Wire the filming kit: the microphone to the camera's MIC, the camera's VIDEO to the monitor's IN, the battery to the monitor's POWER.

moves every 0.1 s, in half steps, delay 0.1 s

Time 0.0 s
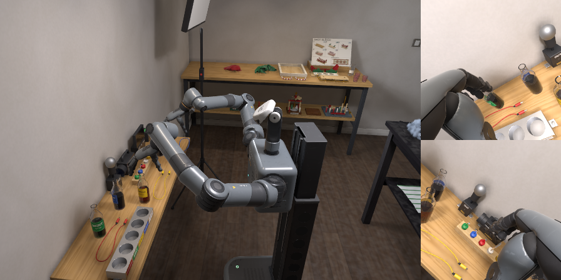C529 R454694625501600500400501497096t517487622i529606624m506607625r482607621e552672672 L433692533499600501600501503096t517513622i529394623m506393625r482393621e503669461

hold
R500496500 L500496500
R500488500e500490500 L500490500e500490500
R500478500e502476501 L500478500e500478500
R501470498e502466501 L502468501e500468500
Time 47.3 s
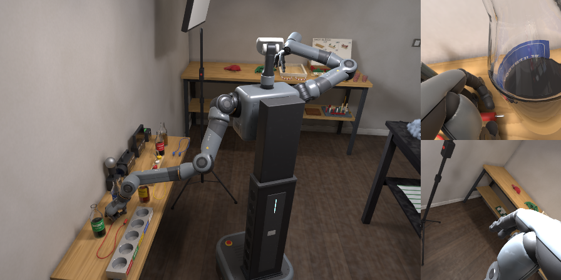C529 R613641743500600499471501596096t517487622i529606623m506607625r482607621e684618660 L388769541506598521588485546010t517473607i525437609m506456571r487459562e494700555

Li500497500r500500503
hold
L501496498
L499488497i500499501
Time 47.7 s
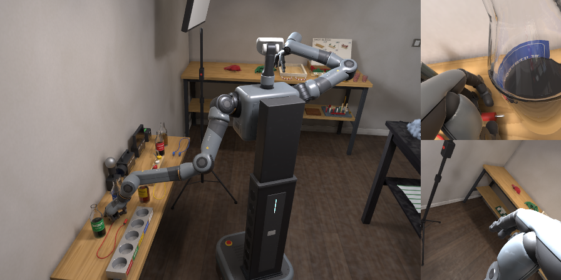C529 R613641743500600499471501596096t517487622i529606623m506607625r482607621e684618660 L389769541506598521588485546011t517472607i526433608m506456574r487459567e494700555

L501482492i500501500
L502480484500502504500i500502500
L505482478499504508500
L505486476498504510500
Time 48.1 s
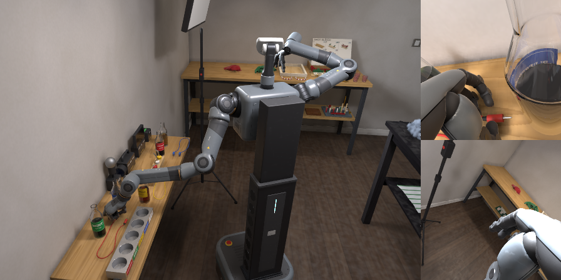C529 R613641743500600499471501596096t517487622i529606623m506607625r482607621e684618660 L389765538504598521588487545011t517473607i526434609m506456574r487459567e496699554

L505492483497504507500
L503498493
L501500498500500500500
hold
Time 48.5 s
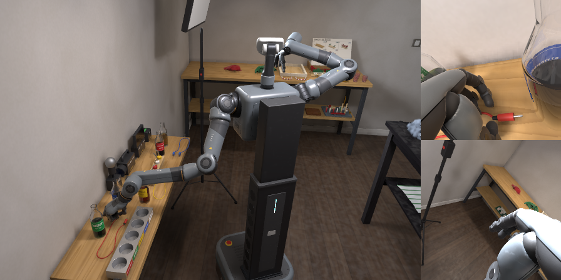C529 R613641743500600499471501596096t517487622i529606623m506607625r482607621e684618660 L390764535500598519590491543011t517473607i526435609m506456574r487459567e499699552

hold
L498502499
L497508501500498500500
L499512502500496500500
L499512502
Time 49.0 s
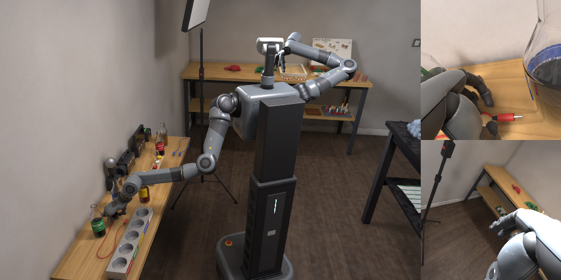C529 R613641743500600499471501596096t517487622i529606623m506607625r482607621e684618660 L389765535500598520589491544011t517473607i526435609m506456574r487459567e498699553

L499510502
L500510500
L501510498
L500510500
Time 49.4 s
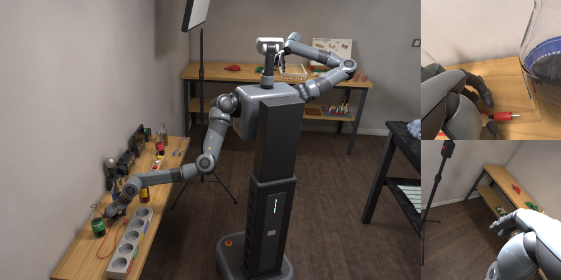C529 R613641743500600499471501596096t517487622i529606623m506607625r482607621e684618660 L389767535500598520589491545011t517473607i526435609m506456574r487459567e498700553

L500508500
L500508500
L500510500
L500510500
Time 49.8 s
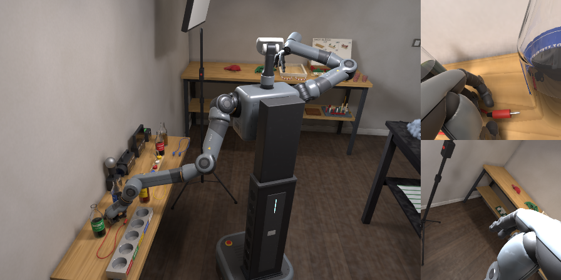C529 R613641743500600499471501596096t517487622i529606623m506607625r482607621e684618660 L389770535500598520589491545011t517473607i526435609m506456574r487459567e497700554

L500500500
Li500499501
hold
hold
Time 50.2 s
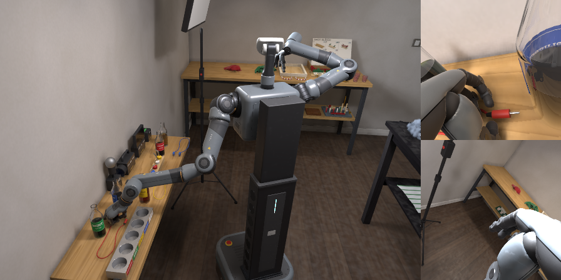C529 R613641743500600499471501596096t517487622i529606623m506607625r482607621e684618660 L389770535500598520589491545010t517473607i526435609m506456574r487459567e497700554

hold
Li500499501
Li500500501
Lt500495500i500505500
hold
Li500505500
Li500505500
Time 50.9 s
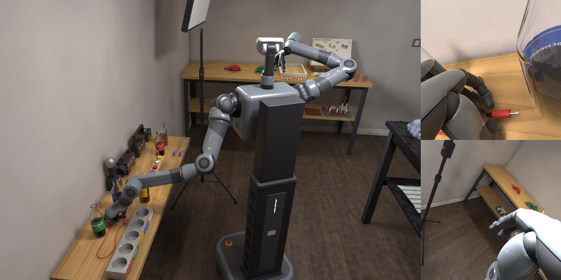C529 R613641743500600499471501596096t517487622i529606623m506607625r482607621e684618660 L389770535500598520589491545005t517469607i525439609m506456574r487459567e497700554

Li500505500
Lt500499500i500505500
Lt500497500i500505500
Lt500496500i500500501
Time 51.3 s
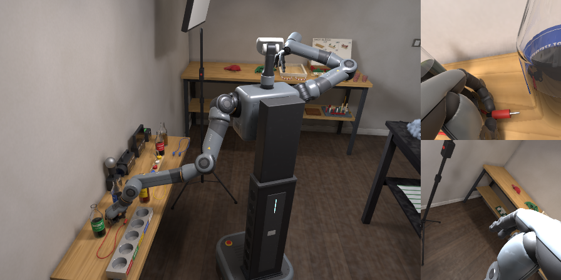C529 R613641743500600499471501596096t517487622i529606623m506607625r482607621e684618660 L389770535500598520589491545001t517467607i525444609m506456574r487459567e497700554

L502502501t500499499i500501499
Lt501497498i500503497m500500498r500500498
Lt501495497i499506496m500500497r500500497
hold
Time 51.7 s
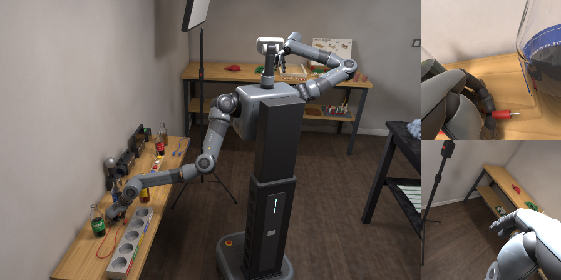C529 R613641743500600499471501596096t517487622i529606623m506607625r482607621e684618660 L389770535500598520589491545000t517466607i525445608m506456574r487459566e497700554

L498502499t501497499i500504499m500500497r500500497
L500502500m500500497r500500497
Lt501497499m500500497
Lt501495499i500505498m500500497r500500497
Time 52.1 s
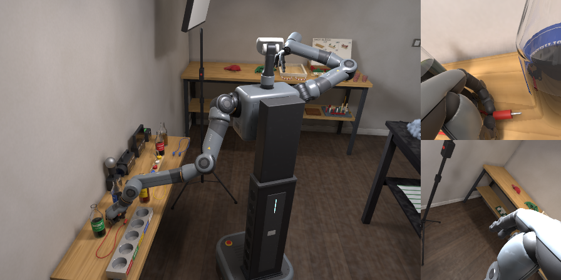C529 R613641743500600499471501596096t517487622i529606623m506607625r482607621e684618660 L389770535500598520589491545000t517465606i524447608m506456570r487459562e497700554

Lm500500497
L500504500t501494498i500506497m500500497r500499497
Lt501494498m500500497r500499497
Lm500500497
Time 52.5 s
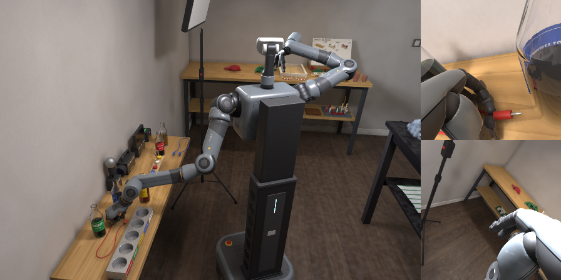C529 R613641743500600499471501596096t517487622i529606623m506607625r482607621e684618660 L389770535500598520589491545000t517464607i524448608m506456566r487459559e497700554

Lm500499498r500499498
L500498500
L500490500
L500480500
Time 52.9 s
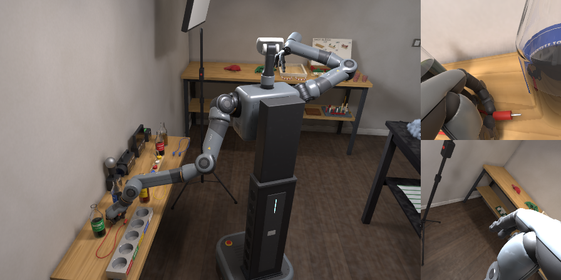C529 R613641743500600499471501596096t517487622i529606623m506607625r482607621e684618660 L389770535500598520589491545000t517464607i524448608m506455563r486458556e497700554

L500474500
L500472500
L500476500
L499486502
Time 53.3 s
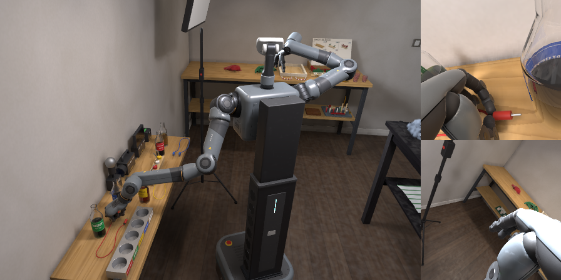C529 R613641743500600499471501596096t517487622i529606623m506607625r482607621e684618660 L389765535500598519589491545000t517464607i524448609m506455563r486458556e498699553

hold
L500500500
hold
hold
L500492500
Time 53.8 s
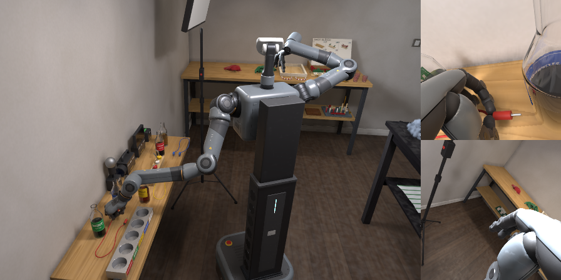C529 R613641743500600499471501596096t517487622i529606623m506607625r482607621e684618660 L389763535500598520589491545000t517464607i524448609m506455563r486458556e499699552

L500482500
L500466500
L502448501499498502500
L504428501
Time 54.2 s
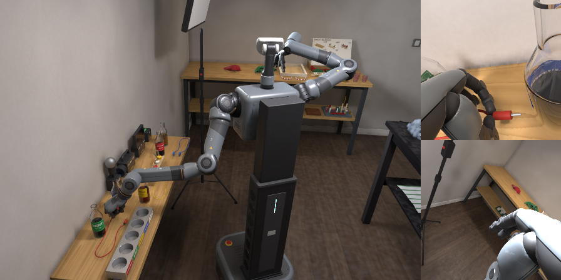C529 R613641743500600499471501596096t517487622i529606623m506607625r482607621e684618660 L389757535500598519589491545000t517464607i524448609m506455563r486458556e500698550

L504414501500496504500
L503404503500494506500
L504400506500492506500
L504398506500490506500
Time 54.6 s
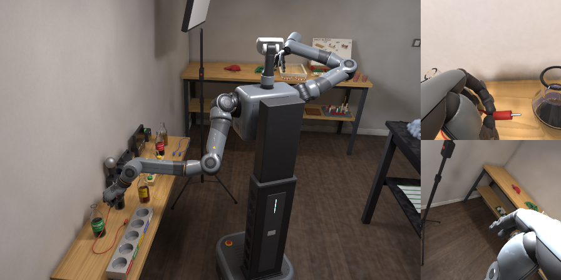C529 R613641743500600499471501596096t517487622i529606623m506607625r482607621e684618660 L390741536496598519588495548000t517464607i524448609m506455563r486458556e503696547

L507400505499490508500
L507400503500490511500
L506398500500488511500
L506398500500486511500
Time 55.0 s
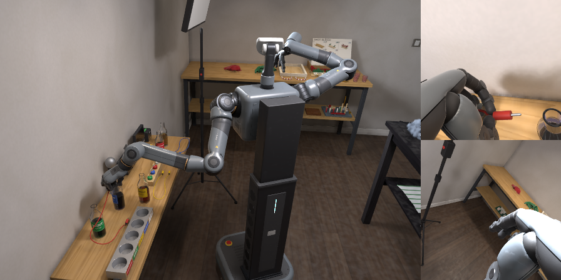C529 R613641743500600499471501596096t517487622i529606623m506607625r482607621e684618660 L391718537487598517584501555000t517464607i524448609m506455563r486458556e506694544

L506398502499486513500
L506398502499486513500e491482485
L506398500499486513500e486478486
L506398500499484513500e481478488
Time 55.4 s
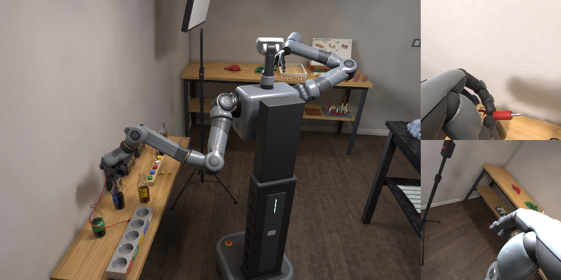C529 R613641743500600499471501596096t517487622i529606623m506607625r482607621e684618660 L392695537476596515577509564000t517464607i524448609m506455563r486458556e505691542

L504400500499484513500
L504400500497486512500
L506398500497486512500
L506400500499486513500
